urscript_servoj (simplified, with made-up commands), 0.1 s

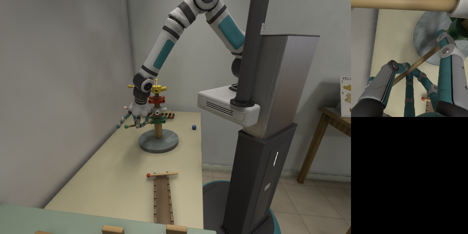R joints -65 35 112 -38 27 -90, 351 456 176, 33 5 -94, -93 -14 -33, 6, tips 0 -11 146, 89 -29 145, 7 10 146, -6 9 145, -93 -31 144. Torso joints 700. Base. Camera -414 747 576, 75 -52 -41, -57 -82 0
servoj([-1.1301, 0.6139, 1.9558, -0.6651, 0.4640, -1.5785])
rq_move(245)
set_thumb([0.000, -0.011, 0.146])
set_index([0.089, -0.029, 0.145])
set_middle([0.007, 0.010, 0.146])
set_ring([-0.006, 0.009, 0.145])
set_little([-0.093, -0.031, 0.144])
set_torso([0.700])
set_base([0.000, 0.000, 0.0000])

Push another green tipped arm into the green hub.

servoj([-1.1255, 0.6105, 1.9656, -0.6704, 0.4608, -1.5757])
rq_move(224)
set_thumb([0.000, 0.020, 0.122])
set_index([0.089, -0.029, 0.146])
set_middle([-0.005, -0.017, 0.124])
set_ring([0.006, -0.015, 0.126])
set_base([0.000, 0.000, 0.0004])
